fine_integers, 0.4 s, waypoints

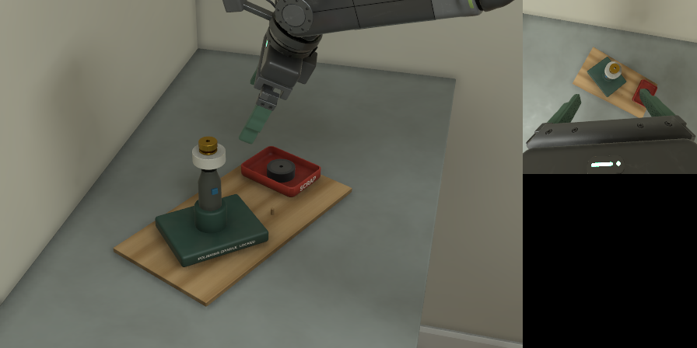R 604 -172 271, 41 -13 -90, 12 -97 19, 110. Camera 356 798 828, 20 -81 -56, -97 -24 0
60414,-17155,27126,29020,2350,6155,11000

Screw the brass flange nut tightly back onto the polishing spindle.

done
